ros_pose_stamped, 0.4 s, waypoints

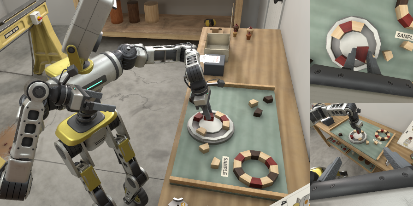R 302 -85 363, 33 79 -53, 94 -26 20, 110. L 438 313 114, 27 15 -95, 48 -88 0, 27. Base. Camera 945 -462 925, -57 53 -63, 72 69 -7
right_pose: {position: {x: 0.3019, y: -0.0847, z: 0.3632}, orientation: {x: -0.666, y: -0.565, z: -0.434, w: 0.222}}
right_gripper: {position: 0.1100}
left_pose: {position: {x: 0.4379, y: 0.3125, z: 0.1139}, orientation: {x: -0.958, y: -0.242, z: -0.150, w: 0.039}}
left_gripper: {position: 0.0268}
base: {forward: 0.0000, left: 0.0000, turn_left: 0.000}

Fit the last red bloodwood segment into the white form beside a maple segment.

right_pose: {position: {x: 0.3013, y: -0.0843, z: 0.3629}, orientation: {x: -0.665, y: -0.566, z: -0.434, w: 0.222}}
left_pose: {position: {x: 0.4679, y: 0.2779, z: 0.0878}, orientation: {x: -0.953, y: -0.259, z: -0.150, w: 0.040}}
left_gripper: {position: 0.0170}
